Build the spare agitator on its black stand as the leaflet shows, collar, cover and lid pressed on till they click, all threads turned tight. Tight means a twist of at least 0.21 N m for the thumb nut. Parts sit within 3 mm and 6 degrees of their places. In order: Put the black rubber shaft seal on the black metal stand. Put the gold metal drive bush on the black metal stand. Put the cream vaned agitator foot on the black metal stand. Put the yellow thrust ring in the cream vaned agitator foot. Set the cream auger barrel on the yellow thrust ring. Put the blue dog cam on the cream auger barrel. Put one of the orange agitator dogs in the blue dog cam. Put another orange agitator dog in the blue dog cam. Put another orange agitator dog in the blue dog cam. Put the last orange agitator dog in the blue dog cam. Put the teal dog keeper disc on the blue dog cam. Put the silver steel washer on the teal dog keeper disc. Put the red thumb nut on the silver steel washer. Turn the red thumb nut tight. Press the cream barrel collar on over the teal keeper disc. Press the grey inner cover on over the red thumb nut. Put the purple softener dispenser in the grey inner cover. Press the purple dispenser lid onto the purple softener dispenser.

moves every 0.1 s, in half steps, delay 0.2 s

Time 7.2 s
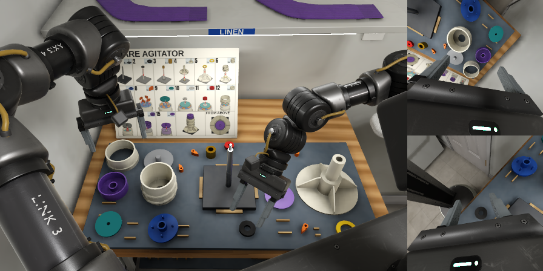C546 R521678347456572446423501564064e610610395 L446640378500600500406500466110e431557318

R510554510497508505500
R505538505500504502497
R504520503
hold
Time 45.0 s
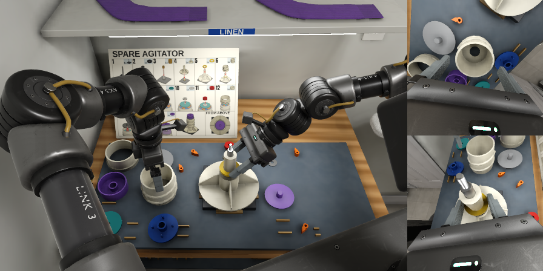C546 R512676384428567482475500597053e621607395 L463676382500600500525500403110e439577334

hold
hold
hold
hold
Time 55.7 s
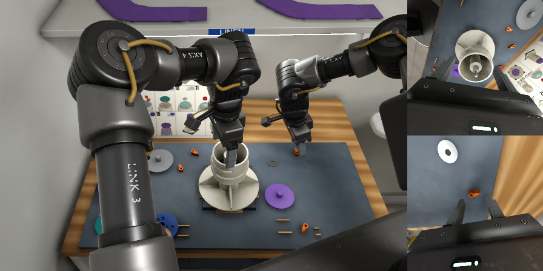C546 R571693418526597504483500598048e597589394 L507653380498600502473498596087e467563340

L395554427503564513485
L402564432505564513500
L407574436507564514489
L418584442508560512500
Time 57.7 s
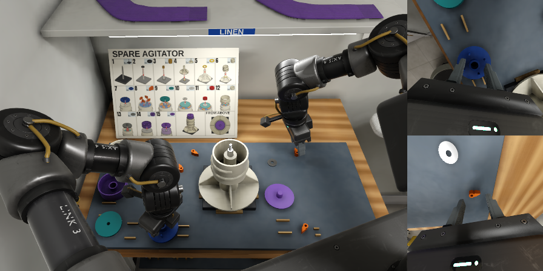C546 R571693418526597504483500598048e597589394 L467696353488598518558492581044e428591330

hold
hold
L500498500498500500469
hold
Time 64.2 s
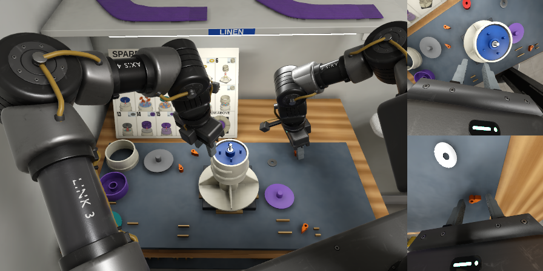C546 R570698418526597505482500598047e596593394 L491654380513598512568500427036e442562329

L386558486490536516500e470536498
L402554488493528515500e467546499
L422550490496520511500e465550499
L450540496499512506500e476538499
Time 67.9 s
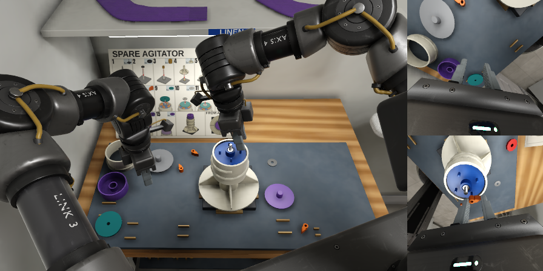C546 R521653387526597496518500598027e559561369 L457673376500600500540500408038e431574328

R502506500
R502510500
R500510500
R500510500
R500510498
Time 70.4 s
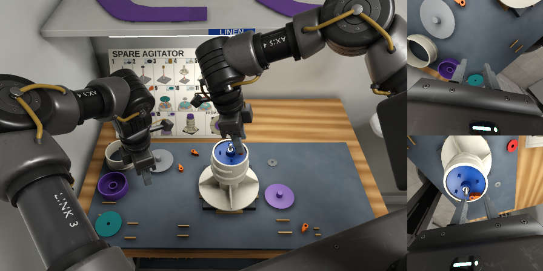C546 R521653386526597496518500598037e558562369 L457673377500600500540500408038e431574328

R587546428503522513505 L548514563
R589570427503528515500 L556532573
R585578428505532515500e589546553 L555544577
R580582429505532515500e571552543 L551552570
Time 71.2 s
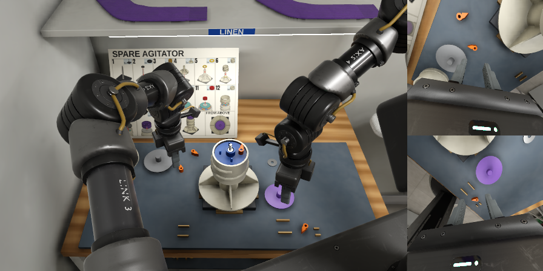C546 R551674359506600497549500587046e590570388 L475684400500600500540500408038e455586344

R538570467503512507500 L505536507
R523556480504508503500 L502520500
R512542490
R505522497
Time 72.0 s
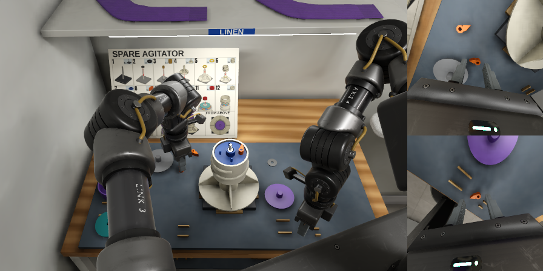C546 R562693350500600500560500580046e591592393 L477694403500600500540500408038e462597348

L498510502
L498522502
L500528500
L500524500
L500512500
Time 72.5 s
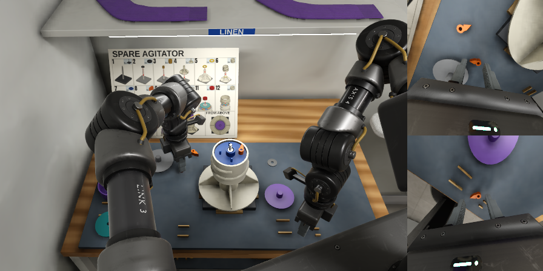C546 R562693350500600500560500580046e591592393 L477695403500600500540500408038e462599348

hold
hold
hold
L500500500500500502479
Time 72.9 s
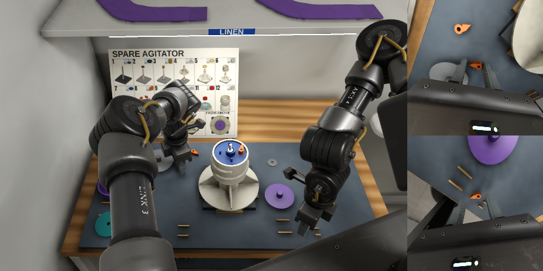C546 R562693350500600500560500580046e591592393 L477699403500600500540500408038e463601348

hold
hold
hold
hold
hold
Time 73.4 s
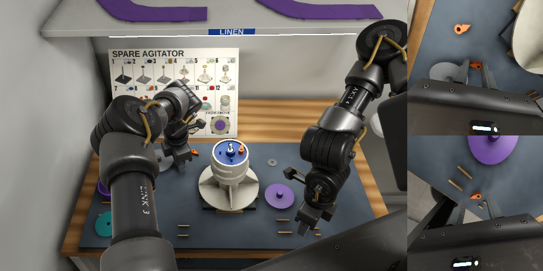C546 R562693350500600500560500580046e591592393 L477699403499600500540500408027e463601349

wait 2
L500480500
L500458500
L502426500500492500500
L507404497500480498500
L516386493500462500500
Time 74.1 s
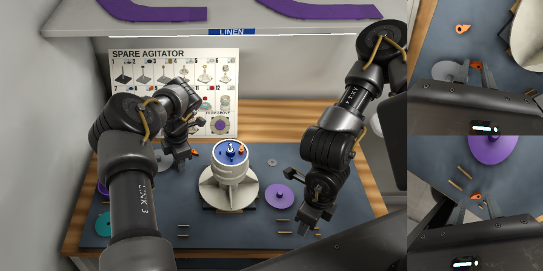C546 R562693350500600500560500580046e591592393 L477693403499600500540500408027e462596348

L527376489498448500500
L544380487498438500500
L555388483498434500500e521428486
L570402476500434500500e532420484
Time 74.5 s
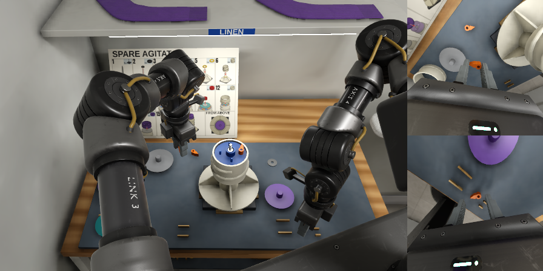C546 R562693350500600500560500580046e591592393 L480674402500600500560501420027e461585346

L581412472500434500500e542422484
L592432468500440500500e548438488
L597452467498448500500e551456492
L584486471498462500500e541484500
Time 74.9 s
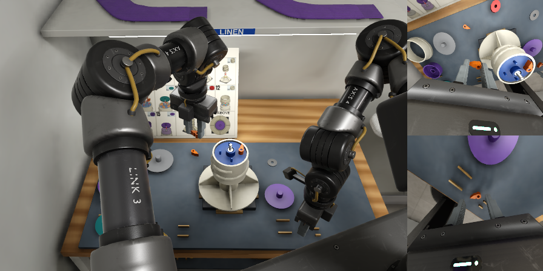C546 R562693350500600500560500580046e591592393 L495652397500600500591500459027e469567343

L566514479498474500500
L537532487
L515532495500496498500
L502522498
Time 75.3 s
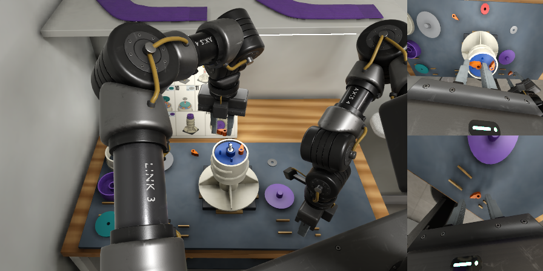C546 R562693350500600500560500580046e591592393 L511650392499600499598500482027e475566343

hold
hold
hold
hold
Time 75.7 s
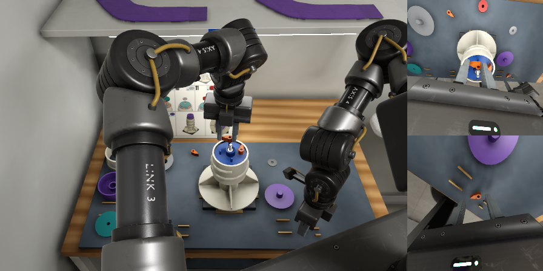C546 R562693350500600500560500580046e591592393 L511653392500600500598500483027e475568344

hold
hold
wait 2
L500502500502500502500
L500506502501500504500
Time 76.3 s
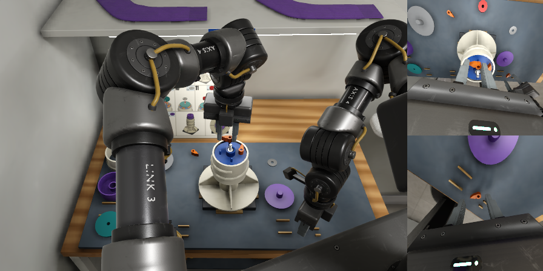C546 R562693350500600500560500580046e591592393 L512653392500600500598500482027e474568344

L500508500
L500510500
L500510498
L500510500
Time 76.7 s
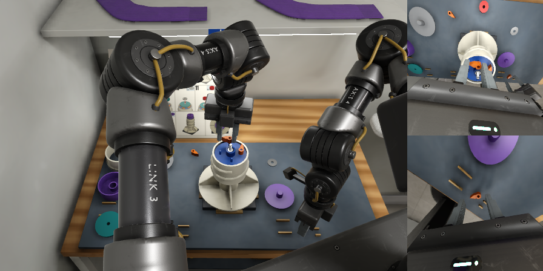C546 R562693350500600500560500580046e591592393 L511654392498600500598502482027e476568344

L500514500
L500516500
L500512500
hold
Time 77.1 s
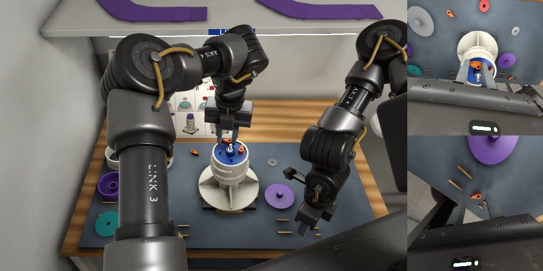C546 R562693350500600500560500580046e591592393 L511657392498600500598502482027e475570345

hold
L500500498
hold
hold
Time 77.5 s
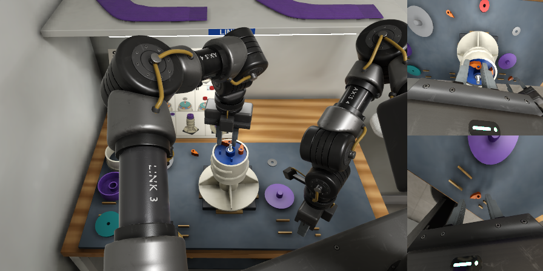C546 R562693350500600500560500580046e591592393 L511658392498600500598502482027e475571345

hold
L500500500500500500510
hold
hold
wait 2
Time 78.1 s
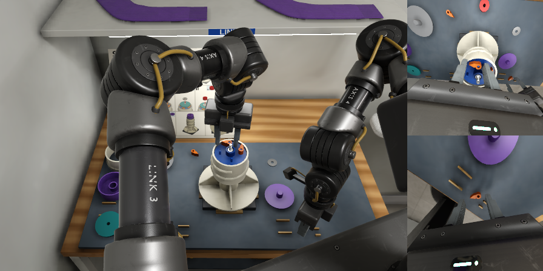C546 R562693350500600500560500580046e591592393 L511658392498600500598502482037e475571345

hold
R500510502 L500480500
R500522502 L496460499500502500500
R500528502498502500500 L473444492500506500500
R500522500 L444448482500510500503
R500512500 L414472474500516500500
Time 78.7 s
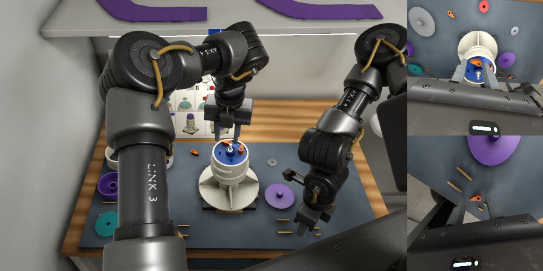C546 R562696351500600500560500580046e591594393 L511653392498600500598502482037e475569344

R498504500502500500471 L396500470498522500503
L386522468498526500500
L390532469498528498500
L394540470500530498500e411510465
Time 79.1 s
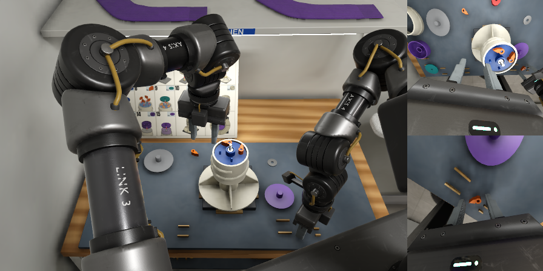C546 R562698351500600500561500579042e591597394 L494649387498600500595502470042e462563339

L398544470500530500503e421512465
L402550471500528500500e429520469
L410556473500524500500e436528472
L425560478498518500500
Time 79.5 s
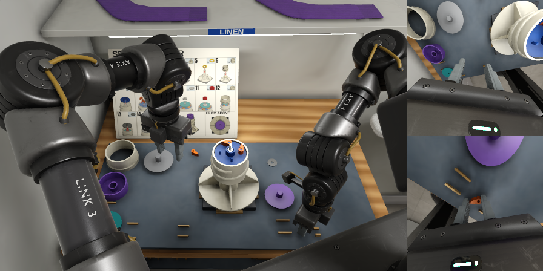C546 R562698351500600500561500579027e591597394 L473657381499600500587501451045e444565332

L442558484498514500500
L467548491
L485538495
L496520497
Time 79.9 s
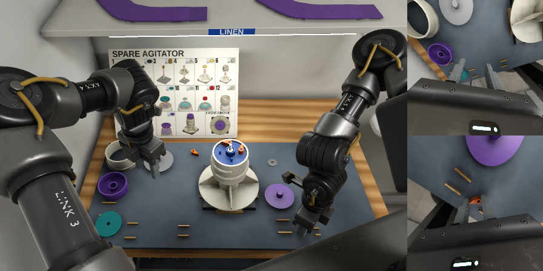C546 R562698351500600500561500579027e591597394 L458670377500600499580500440045e432573328

L498508500
hold
hold
R500480500
R498458500
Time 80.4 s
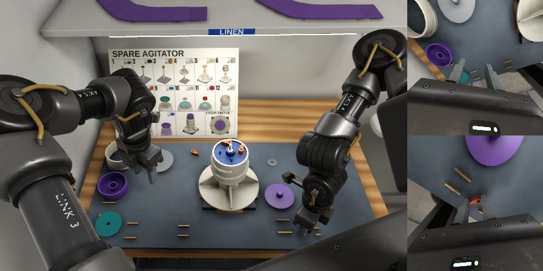C546 R562698351500600500561500579027e591597394 L457673376500600500580500440045e432575328

R486432507500496500500
R472418515498492500500e505408485
R453408527498488500500
R440410532500486500500
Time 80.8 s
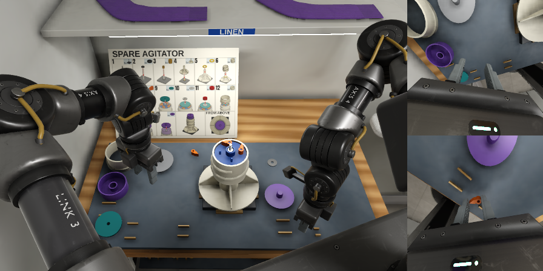C546 R561691351500600500560500580027e591590393 L457673376500600500580500440045e432575328

R431414539500482500500
R428418540500480500500
R425422544500478500500
R423426545500478500500
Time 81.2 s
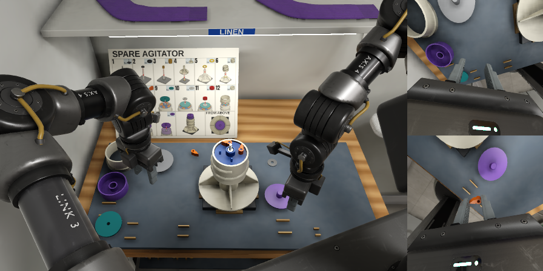C546 R550673357500600500552500585027e592572389 L457673376500600500580500440045e432575328

R421430547500476500500
R417430546500476500500e460456467
R416436548502478500500e452458463
R412440549502480502500
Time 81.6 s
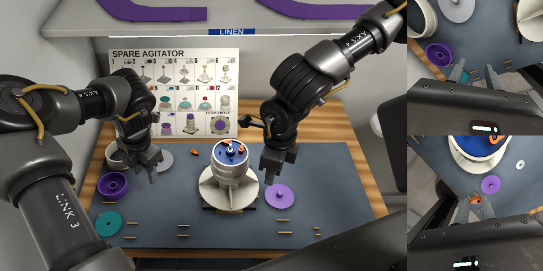C546 R535658366500600499538501593027e588562383 L457673376500600500580500440045e432574328

R410454551502482502500
R412472551500484500500
R428506542502488500500
R449534530502492500500
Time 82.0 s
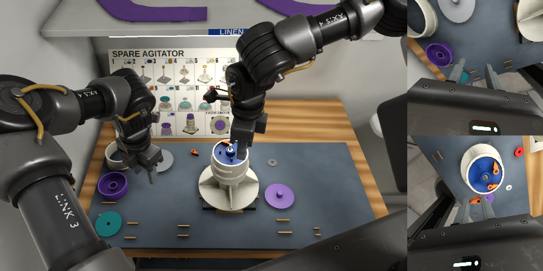C546 R518646376500600499524501597027e577556376 L457673376500600500580500440045e432574328

R474546515
R492538507
R500522502
hold
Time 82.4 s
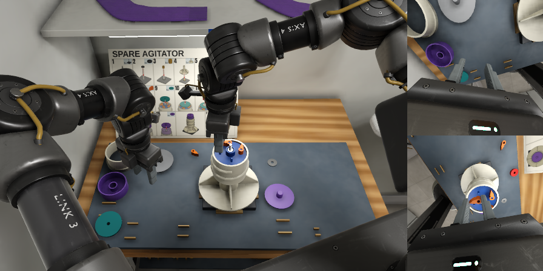C546 R506650382501600500518500598027e565560373 L457673376500600500580500440045e432574328

hold
R500500498
hold
hold
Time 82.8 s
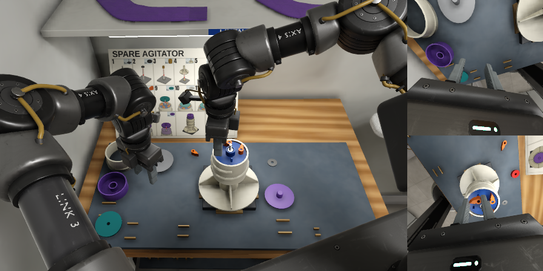C546 R506653383500600500518500598027e565562374 L457673376500600500580500440045e432574328

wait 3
R502502500498500500500
R502504500496502499500
R502508500
R500508500
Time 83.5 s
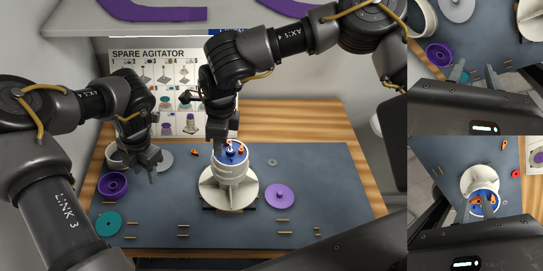C546 R506653383500600500518500598027e565562374 L457673376500600500580500440045e432574328

R500510500
R500510500
R502516500
R502518502
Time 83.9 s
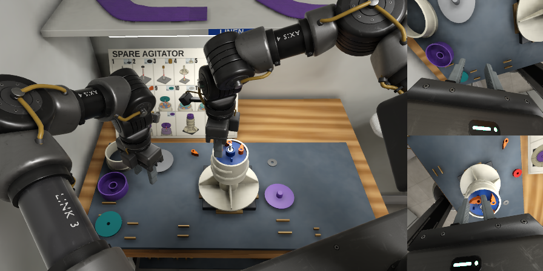C546 R506655383501600498519502598027e565564375 L457673376500600500580500440045e432574328

R502514502
hold
R500500500
hold
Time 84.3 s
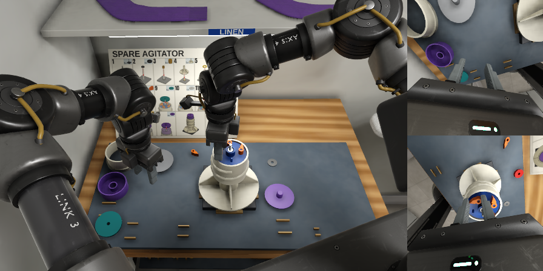C546 R507658383501600498519502598027e565566376 L457673376500600500580500440045e432574328

hold
R500500500500502502510
hold
R500500500500500500500
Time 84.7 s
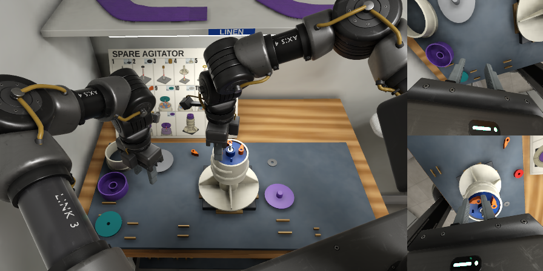C546 R506658383500600498519502598027e565566376 L457673376500600500580500440045e432574328

hold
hold
hold
hold
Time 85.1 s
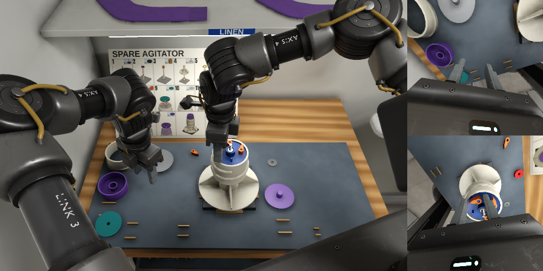C546 R506658383500600498519502598037e565566376 L457673376500600500580500440045e432574328

R502480500
R506460501 L502498500
R529446506 L505484505502500498500
R557448512 L515472517
R588472518 L534478544505500497500
